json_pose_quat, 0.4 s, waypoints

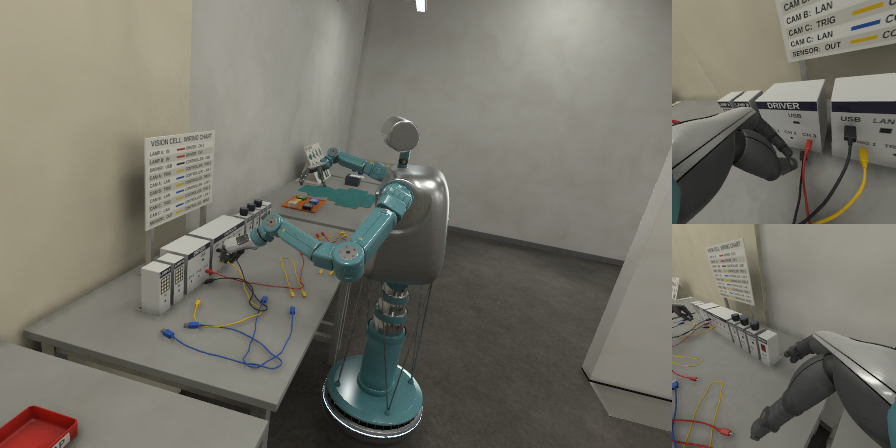R 517 -401 233, -23 63 -74, 94 35 0, 96, tips 15 -12 123, 21 106 124, 4 106 125. L 572 405 103, 36 -29 -89, -73 -68 -7, 0, tips 15 -38 124, 16 -56 125, 6 -43 74. Base. Camera 22 1563 694, 16 -94 -31, -97 -22 14
{"right": {"position": [0.517, -0.401, 0.233], "rotation": [0.293, -0.534, -0.766, -0.205], "gripper": 0.096, "thumb": [0.015, -0.012, 0.123], "index": [0.021, 0.106, 0.124], "middle": [0.004, 0.106, 0.125]}, "left": {"position": [0.572, 0.405, 0.103], "rotation": [0.061, 0.888, -0.394, 0.228], "gripper": 0.000, "thumb": [0.015, -0.038, 0.124], "index": [0.016, -0.056, 0.125], "middle": [0.006, -0.043, 0.074]}, "base": [0.000, 0.000, 0.000]}

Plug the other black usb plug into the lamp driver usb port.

{"right": {"position": [0.516, -0.402, 0.232]}, "left": {"position": [0.553, 0.394, 0.093], "rotation": [0.090, 0.795, -0.579, 0.161], "middle": [0.006, -0.043, 0.075]}, "base": [0.000, 0.000, -0.001]}
